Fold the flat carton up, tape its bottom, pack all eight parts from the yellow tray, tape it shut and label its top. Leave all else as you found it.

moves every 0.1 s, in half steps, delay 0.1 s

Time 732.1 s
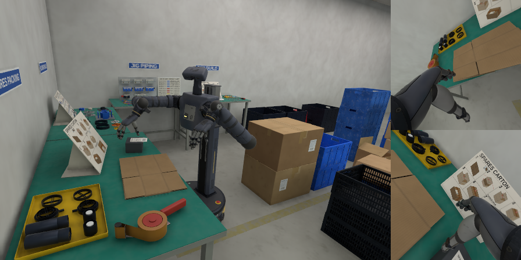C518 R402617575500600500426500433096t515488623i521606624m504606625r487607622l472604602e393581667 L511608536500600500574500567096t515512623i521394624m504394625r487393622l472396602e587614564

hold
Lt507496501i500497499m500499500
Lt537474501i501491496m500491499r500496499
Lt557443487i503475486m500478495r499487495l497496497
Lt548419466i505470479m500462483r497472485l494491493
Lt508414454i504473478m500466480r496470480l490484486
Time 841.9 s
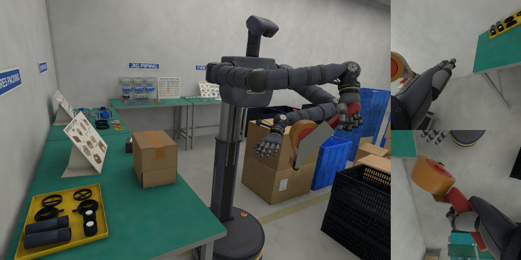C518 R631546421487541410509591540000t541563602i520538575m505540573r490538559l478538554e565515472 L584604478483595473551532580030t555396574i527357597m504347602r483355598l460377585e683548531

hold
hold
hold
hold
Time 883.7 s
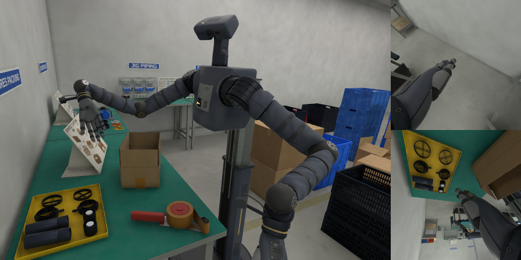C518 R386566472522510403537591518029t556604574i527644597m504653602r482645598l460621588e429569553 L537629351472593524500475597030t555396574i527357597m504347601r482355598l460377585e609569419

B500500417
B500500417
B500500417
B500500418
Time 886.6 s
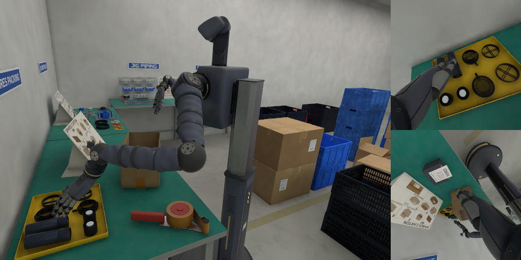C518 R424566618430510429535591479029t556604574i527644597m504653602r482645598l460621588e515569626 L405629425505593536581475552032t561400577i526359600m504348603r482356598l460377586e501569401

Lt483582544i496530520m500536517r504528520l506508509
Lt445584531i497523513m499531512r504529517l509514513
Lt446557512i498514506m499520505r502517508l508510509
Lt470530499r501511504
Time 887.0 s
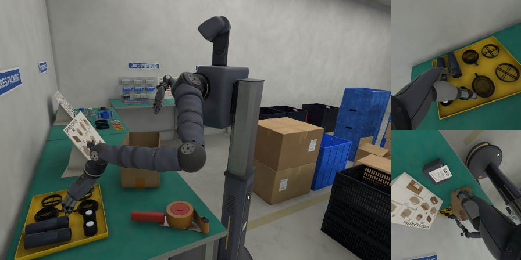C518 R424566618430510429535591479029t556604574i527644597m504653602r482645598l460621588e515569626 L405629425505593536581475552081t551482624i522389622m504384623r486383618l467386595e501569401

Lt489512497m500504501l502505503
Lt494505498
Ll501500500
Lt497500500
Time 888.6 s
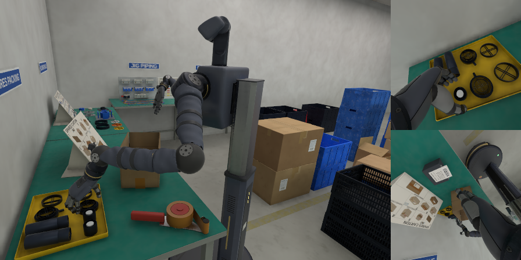C518 R424566618430510429535591479029t556604574i527644597m504653602r482645598l460621588e515569626 L404632427505593536582476552062t515491625i521417625m504411625r487413622l473415610e500571402

L500510500t500501500i500497500l500500499
L501532501m500501500
L501550501l499495498
L500552500l499494498
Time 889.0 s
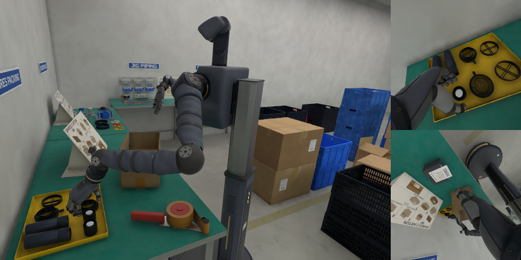C518 R424566618430510429535591479029t556604574i527644597m504653602r482645598l460621588e515569626 L404637428505593536582476552062t515492625i521415626m504414625r487414622l474419611e500572403

L500546500
L501542499
L501534499
L501516501l500500499
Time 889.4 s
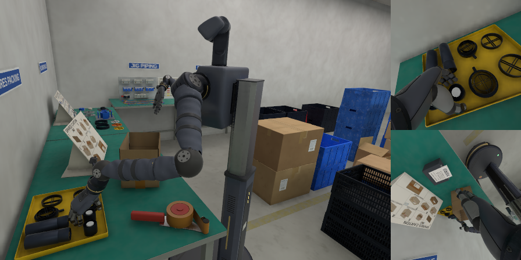C518 R424566618430510429535591479029t556604574i527644597m504653602r482645598l460621588e515569626 L404647427505593536582476552062t515491625i521415626m504414625r487414622l474416611e499576406

Ll499496499
hold
hold
L499500499l500499499e501506504
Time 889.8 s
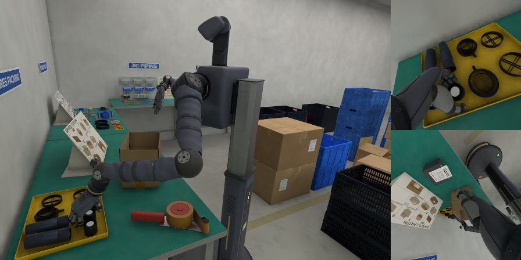C518 R424566618430510429535591479029t556604574i527644597m504653602r482645598l460621588e515569626 L404648428505593536582476552062t515491625i521415626m504414625r487414622l473415610e499577407

Ll500499499e511530526
Ll500500499e518552549
Ll499496499e518560560
Le512558565
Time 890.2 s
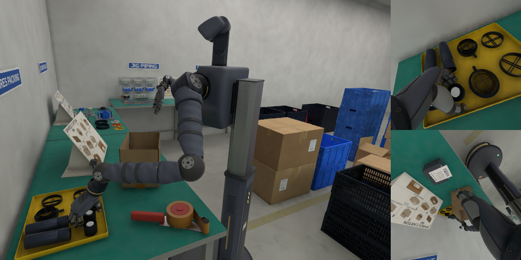C518 R424566618430510429535591479029t556604574i527644597m504653602r482645598l460621588e515569626 L404648427505593536582476552062t515491625i521415626m504414625r487414622l474417611e501583412

L500500500e507554568
Ll500499499e501542557
Ll500499499
Ll500500499
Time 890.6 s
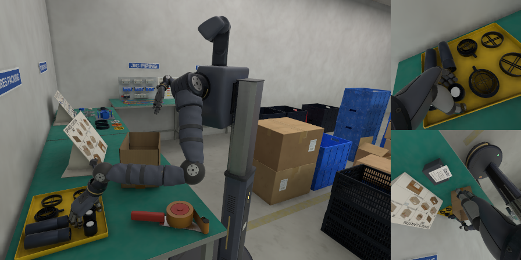C518 R424566618430510429535591479029t556604574i527644597m504653602r482645598l460621588e515569626 L404648428505593536582476552062t515491625i521415626m504414625r487414622l474416611e503595426

Ll499495499
hold
hold
Lt500497500i500505500m500505500r500505500l499501499
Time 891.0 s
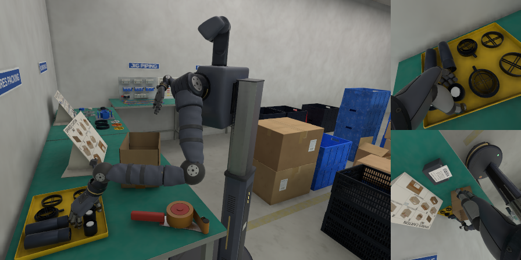C518 R424566618430510429535591479029t556604574i527644597m504653602r482645598l460621588e515569626 L404648428505593536582476552062t515491625i521415626m504414625r487414622l473413610e503595427

hold
Li500505500m500505500r500505500l500502499
Lt500497500i500505500m500505500r500505500l500504500
Li500505500m500505500r500505500l500505500
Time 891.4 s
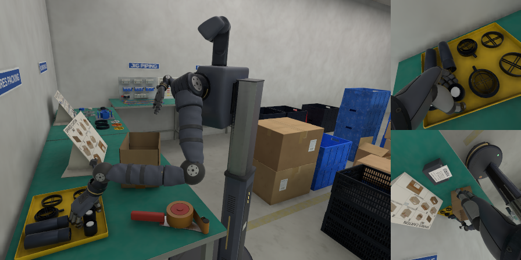C518 R424566618430510429535591479029t556604574i527644597m504653602r482645598l460621588e515569626 L404648428505593536582476552054t515489625i521420626m504420626r487420622l473415609e503595427

Lt500496500i500505500m500505500r500505500l500505500
Lt500496500i500505500m500505500r500505500l500505500
Lt500496500i500505500m500505500r500506500l500505500
Lt500500499i500506500m500501500r500506500l500505500
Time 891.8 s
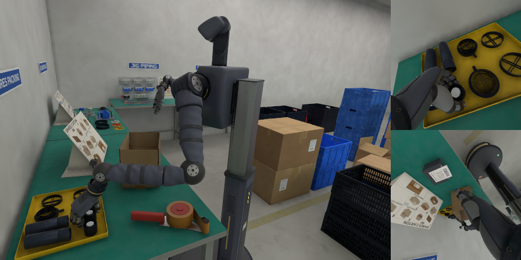C518 R424566618430510429535591479029t556604574i527644597m504653602r482645598l460621588e515569626 L404648428505593536582476552045t515485625i521426626m504425626r487425622l473422609e503595427

Li500506500r500506500l500505500
Lt500494499i500502499m500502499l500507500
Lt501484498i500504498m500504498
Lt502477496i500508497m500506498
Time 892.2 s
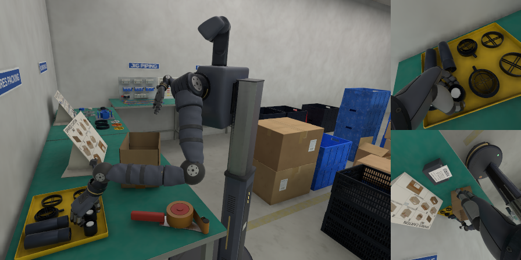C518 R424566618430510429535591479029t556604574i527644597m504653602r482645598l460621588e515569626 L404648428505593536582476552042t515485624i521429625m504427625r487433622l472430609e503595427

Lt501477496i500511498m500507499
L501482501500502500500t501479496i500512497m501508498r500501500
L503452503i499513497m501509498
L508428517503512497500t501481496
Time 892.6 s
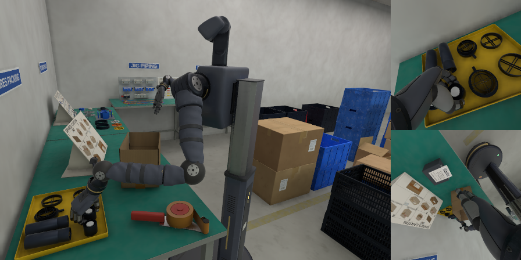C518 R424566618430510429535591479029t556604574i527644597m504653602r482645598l460621588e515569626 L404645428505593536583476551039t516481624i521429625m504426626r487434622l472432609e503595426

L517418539504528493500
L524414554506538492500
L528416564507546490500
L528416570509552489500
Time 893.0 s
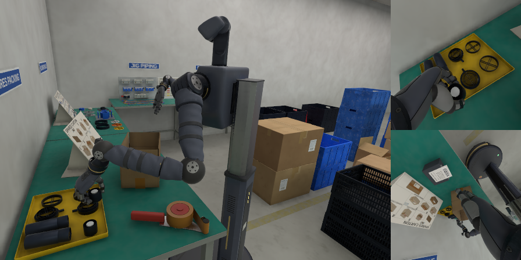C518 R424566618430510429535591479029t556604574i527644597m504653602r482645598l460621588e515569626 L408629435515592536589472535039t516481624i521429625m504426626r487434622l472432609e502590419

L526418571510554490500
L528422573509556492500
L526424574510558493500
L525430576510560493500
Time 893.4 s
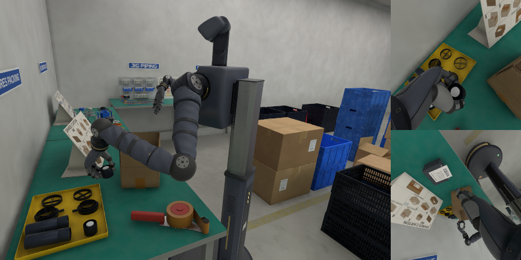C518 R424566618430510429535591479029t556604574i527644597m504653602r482645598l460621588e515569626 L416609453537588530593464491039t516481624i521429625m504426626r487434622l472432609e494583412

L525436579511560495500
L523442577513558496500
L525446576511558497500
L526452577510560499500
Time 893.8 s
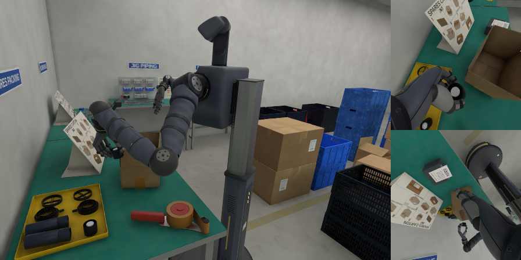C518 R424566618430510429535591479029t556604574i527644597m504653602r482645598l460621588e515569626 L421595469550585517578464449039t516481624i521429625m504426626r487434622l472432609e480578409

L529458580510560502500
L530466582511558503500e422474516
L533472584510558505500e420474523
L536478587508558506500e416474533
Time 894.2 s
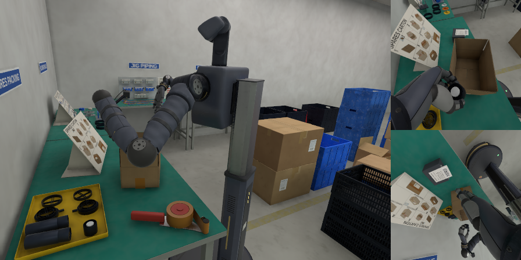C518 R424566618430510429535591479029t556604574i527644597m504653602r482645598l460621588e515569626 L427587484553585501552469420039t516481624i521429625m504426626r487434622l472432609e462571410

L540484589507558507500e416486551
L548494592505556509500e423512576
L557504598504554510500e432536603
L561512599500550511500e436530610
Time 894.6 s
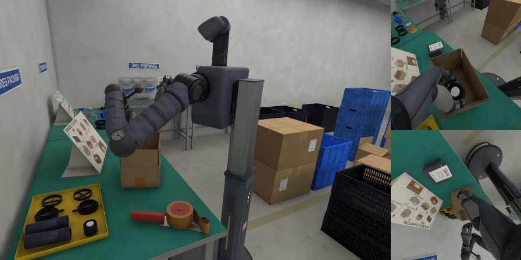C518 R424566617430510429535591479029t556604574i527644597m504653602r482645598l460621588e515569626 L438584505542588480508474404039t516481624i521429625m504426626r487434622l472432609e444569421

L565520598498546513500e444518610
L552518572498532510500e462510582
L525508532500514506500e483502538
hold
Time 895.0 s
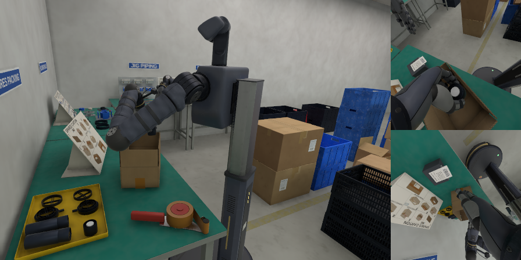C518 R424566618430510429535591479029t556604574i527644597m504653602r482645598l460621588e515569626 L449588522527590467482471406039t516481624i521429625m504426626r487434622l472432609e432574444

L500500497
hold
Le495486491
Le482462481
